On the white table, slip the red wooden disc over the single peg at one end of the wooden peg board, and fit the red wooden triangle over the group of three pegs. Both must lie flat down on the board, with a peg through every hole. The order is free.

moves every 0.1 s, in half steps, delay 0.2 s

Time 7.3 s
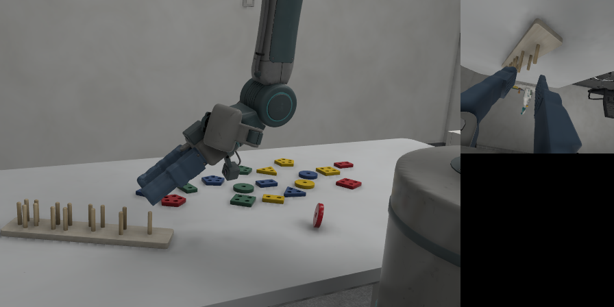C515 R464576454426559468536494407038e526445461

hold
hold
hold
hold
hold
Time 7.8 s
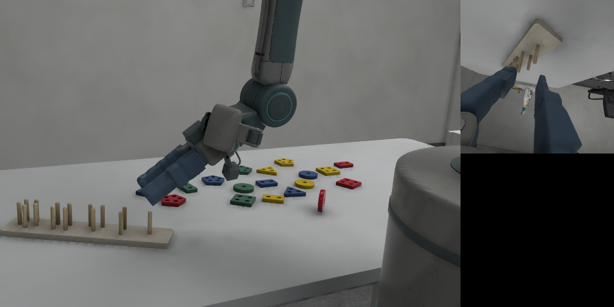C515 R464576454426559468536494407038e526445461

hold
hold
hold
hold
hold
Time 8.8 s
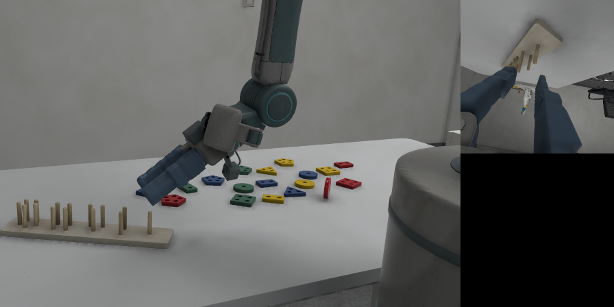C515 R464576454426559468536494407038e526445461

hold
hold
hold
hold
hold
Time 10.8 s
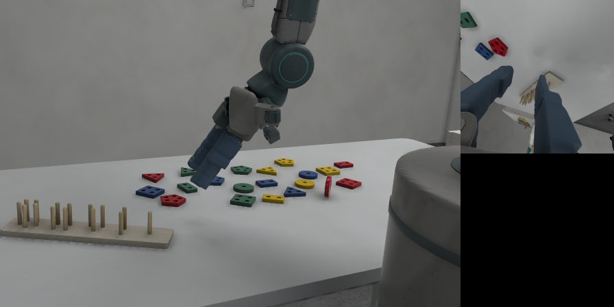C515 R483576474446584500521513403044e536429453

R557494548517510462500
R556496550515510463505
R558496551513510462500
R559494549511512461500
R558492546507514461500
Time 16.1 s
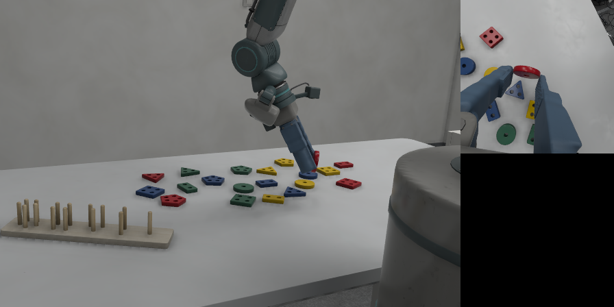C515 R537579513546589499485506401044e538445469

R444492459514474526500
R443496456511476529500
R441498456507476532500
R442500454504478535500
R440498453501480536500
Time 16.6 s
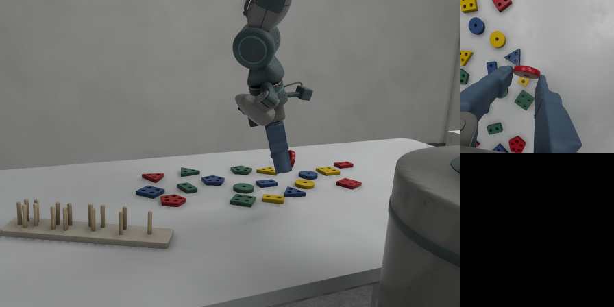C515 R522577503523595519506518402044e536432456

R441498451499484537500
R443500452497486536500
R456500462496490529500
R470500475496494523500
R480500482497496516500
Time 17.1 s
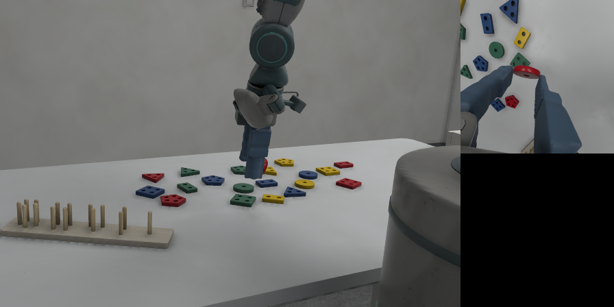C515 R507577491491597521515522404044e537426450

R482502481495496515500
R481500478493496515500
R471500472492496518500
R456498460490492526500
R447498452487490534500
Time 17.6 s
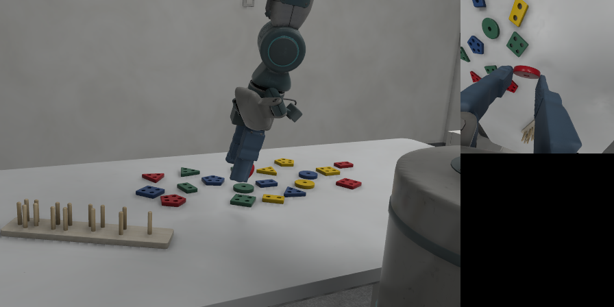C515 R501577487477596518515522404044e538426450

R444496448485488537500
R444496448481490537500
R445496451479490537500
R447496452478490534500
R448494455476488533500
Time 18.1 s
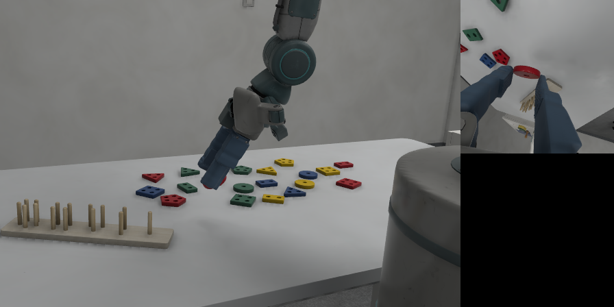C515 R486576474449586502518513403044e537428452

R449494453474488532500
R451494454474488532500
R449494453476486529500
R446496449480484524500
R453502454485486518500
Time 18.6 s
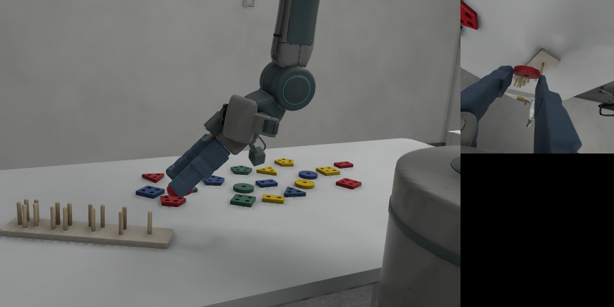C515 R473576462429567480526499404044e533438460

R467510467493490510500
R483510484
R496504494499498502500
hold
hold
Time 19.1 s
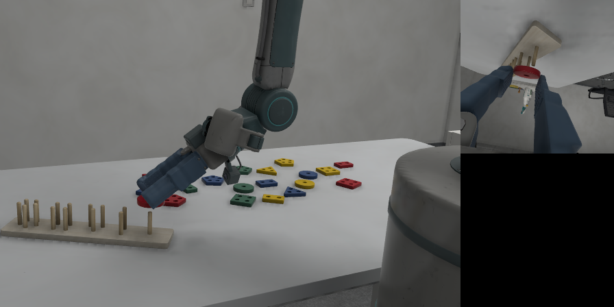C515 R464577454425557467536494407044e526447461

hold
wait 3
R501502492
R501508487
R501514487
R502514495
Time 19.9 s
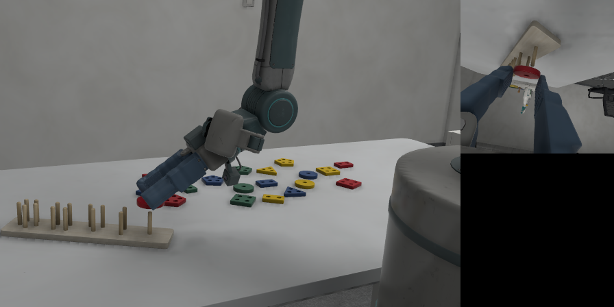C515 R464578454425557467536494407044e525447462

R503512497
R503508499
hold
hold
hold
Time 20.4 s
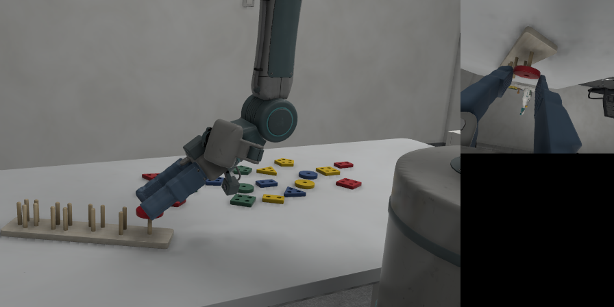C515 R464582452425557467536494407044e523451462

hold
hold
hold
R503498497
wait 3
R503510499
R503524499
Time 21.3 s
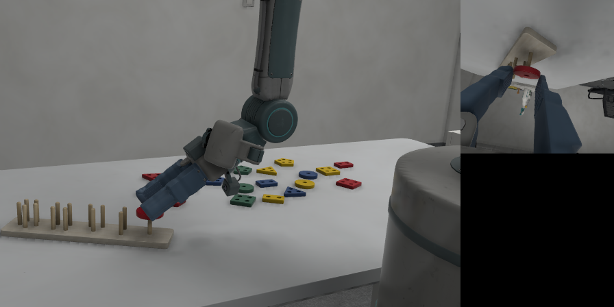C515 R464582452425557467536494407044e523451462

R502534501
R502532501
R503524499
R503514499
hold
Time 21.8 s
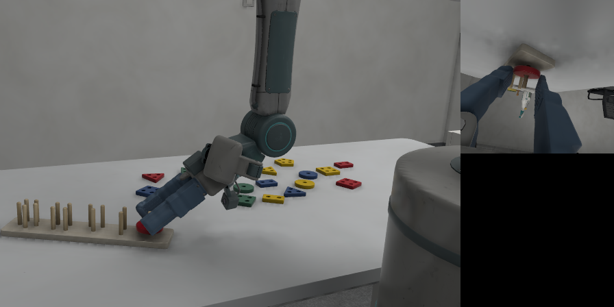C515 R464589452425557467536494407044e521457465

hold
hold
R502498496500500500510
hold
hold
hold
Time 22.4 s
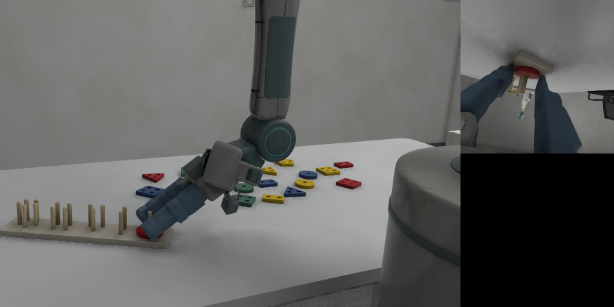C515 R464590452425557467536494407044e521459465

hold
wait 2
R503474499
R503450503
R503430523
R500430548
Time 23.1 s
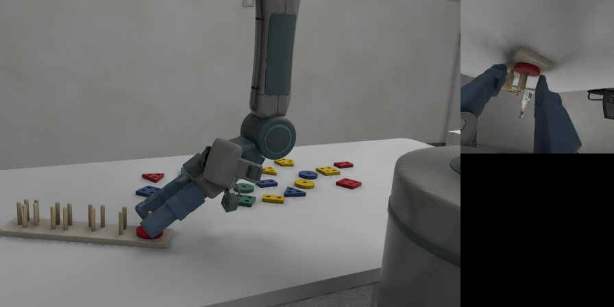C515 R464587452425557467536494407054e521458465

R499450581500502500500
R496474601500504500500
R497492613500504500500
R497496613502504501500
R497498613502506501500
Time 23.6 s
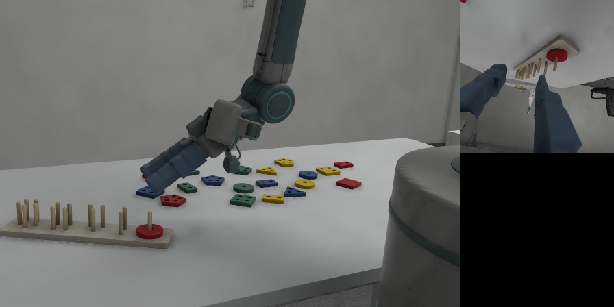C515 R463576470424557468534493406054e530448466

R495496612502506501500
R495498612500506500500
R495498612500506500500
R497500613502506501500
R495500612502506501500
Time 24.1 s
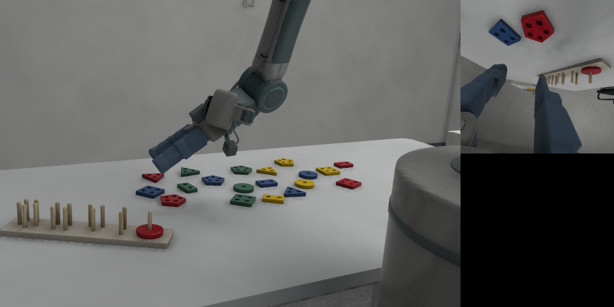C515 R462576499423557471531493405054e536455475

R492506610502506501500
R489516607502506501500
R485530590
R484538570502504501500
R484536539
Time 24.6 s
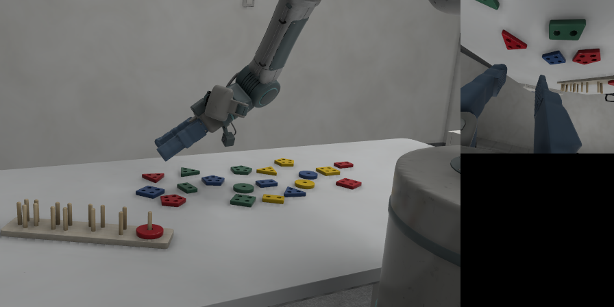C515 R460578525423557474528493404054e540471484

R489528515
R494514499
R497504497
hold
hold
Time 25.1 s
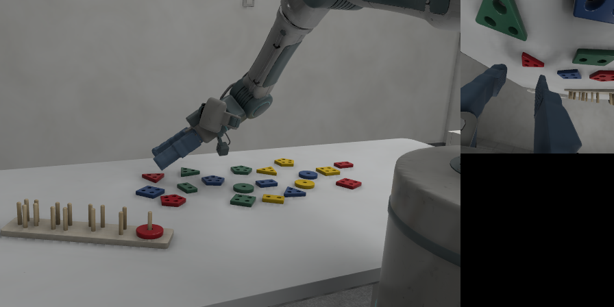C515 R457586535422557475526494404054e540485487

hold
hold
hold
R499496497
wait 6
R490506489
R481516478
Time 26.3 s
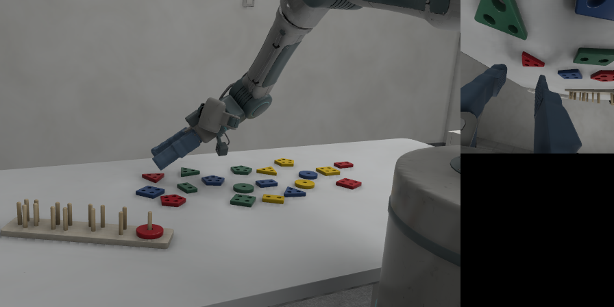C515 R457586535422557475526494404054e540485487

R479524477499498502500
R489526486
R496522494500500500500
R501514498500500500484
hold
